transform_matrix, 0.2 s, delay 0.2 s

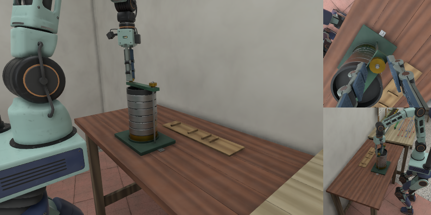R 403 207 275, 1 0 -100, 67 74 0, 42. Base. Camera -24 -561 373, 59 76 -27, 79 -62 -2
matrix: -0.744 0.669 0.009 0.403 0.669 0.744 -0.004 0.207 -0.009 0.003 -1.000 0.275; gripper: 0.042
base: 0.000 0.000 0.000

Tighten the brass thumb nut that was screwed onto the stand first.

matrix: -0.744 0.668 0.010 0.403 0.668 0.744 -0.003 0.207 -0.009 0.004 -1.000 0.268
